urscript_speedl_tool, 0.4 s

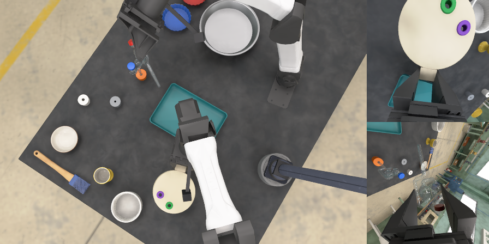R -100 721 288, -59 58 -56, 2 -68 -73, 58. L -10 911 9, -17 97 -16, -96 -13 25, 30. Camera 1001, 0 99 16, 100 0 0

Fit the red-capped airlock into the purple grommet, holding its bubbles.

speedl(in_tool([0.152, 0.118, -0.039, -0.42, 0.20, -1.06]), a=5) # right
rq_move(73) # right
speedl(in_tool([-0.021, -0.052, -0.017, -0.16, 0.03, 0.97]), a=5) # left
rq_move(169) # left
